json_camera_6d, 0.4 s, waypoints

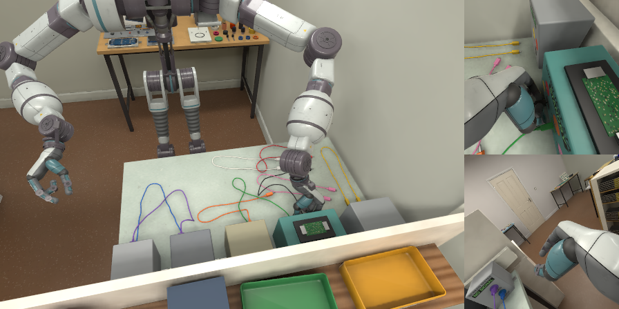R -565 132 884, 64 77 -5, -68 53 -50, 12, tips 22 35 153, 23 80 155, 8 55 93. L 265 250 1000, -25 92 28, -87 -9 -49, 0, tips 22 -45 132, 27 -71 136, 9 -56 79. Base. Camera 943, 4 -65 -76
{"right": {"position": [-0.565, 0.132, 0.884], "rotation": [0.358, -0.353, -0.865, -0.682, 0.533, -0.500], "gripper": 0.012, "thumb": [0.022, 0.035, 0.153], "index": [0.023, 0.080, 0.155], "middle": [0.008, 0.055, 0.093]}, "left": {"position": [0.265, 0.250, 1.000], "rotation": [0.428, 0.370, -0.825, -0.867, -0.088, -0.490], "gripper": 0.000, "thumb": [0.022, -0.045, 0.132], "index": [0.027, -0.071, 0.136], "middle": [0.009, -0.056, 0.079]}, "base": [0.000, 0.000, 0.000]}

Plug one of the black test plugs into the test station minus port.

{"right": {"position": [-0.564, 0.134, 0.884], "rotation": [0.358, -0.351, -0.865, -0.683, 0.534, -0.499], "gripper": 0.012, "thumb": [0.022, 0.035, 0.154], "index": [0.023, 0.081, 0.155], "middle": [0.008, 0.055, 0.093]}, "left": {"position": [0.264, 0.254, 1.000], "rotation": [0.422, 0.373, -0.826, -0.869, -0.094, -0.486], "gripper": 0.000, "thumb": [0.028, -0.066, 0.120], "index": [0.032, -0.049, 0.121], "middle": [0.009, -0.056, 0.079]}, "base": [0.000, 0.000, 0.000]}
